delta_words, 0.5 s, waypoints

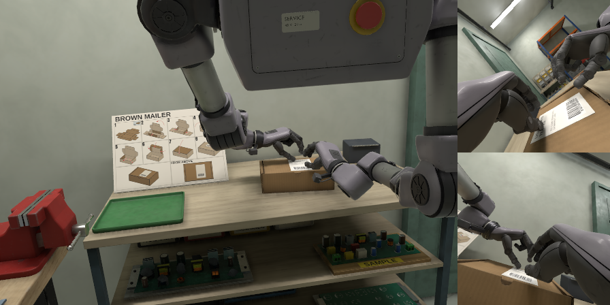R 232 311 1042, -36 42 83, 13 -86 49, 14, tips 15 32 125, 22 62 125, 5 62 125, -11 40 66, -27 38 60. L 219 312 1135, 68 72 12, -72 69 -2, 23, tips 10 -19 126, 21 -56 126, 5 -56 125, -11 -40 67, -27 -38 60. Base. Camera 1268, -2 25 97, 100 8 0

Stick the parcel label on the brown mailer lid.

R right 14 up 23 away 3 tipnear 3 ccw 15 tipright 10 close 8t500504500i500496500m500496500r500500500l500500500 L left 44 up 9 near 17 tipaway 2 cw 3 tipleft 5 close 18t505482499i500500499m500501499r500500500l500500500 B500500500
